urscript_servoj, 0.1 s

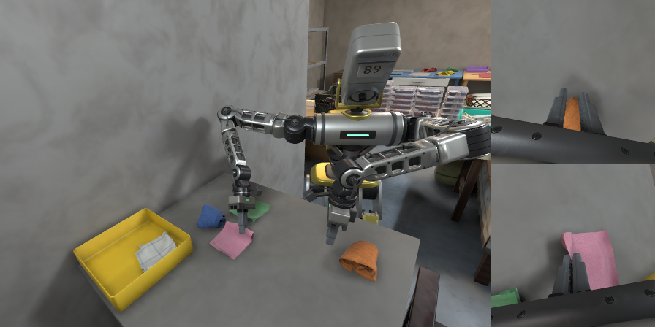R joints 55 107 -90 131 43 -22 -18, 349 -392 28, 63 11 -76, 75 -35 57, 3. L joints 105 -1 -106 80 106 -68 -18, 432 -104 112, 7 -14 -99, -99 10 -8, 20. Torso joints 332. Base. Camera 982 -187 637, -86 -23 -45, -22 97 -8
servoj([0.9553, 1.8661, -1.5702, 2.2786, 0.7457, -0.3905, -0.3134]) # right
rq_move(249) # right
servoj([1.8342, -0.0238, -1.8525, 1.4038, 1.8474, -1.1902, -0.3088]) # left
rq_move(209) # left
set_torso([0.332])
set_base([0.000, 0.000, 0.0000])

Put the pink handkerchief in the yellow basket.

servoj([0.9305, 1.8712, -1.4540, 2.2586, 1.0157, -0.4423, -0.5044]) # right
rq_move(247) # right
servoj([1.8375, -0.0233, -1.8499, 1.4038, 1.8500, -1.1934, -0.3093]) # left
set_torso([0.330])
set_base([0.000, 0.000, 0.0002])
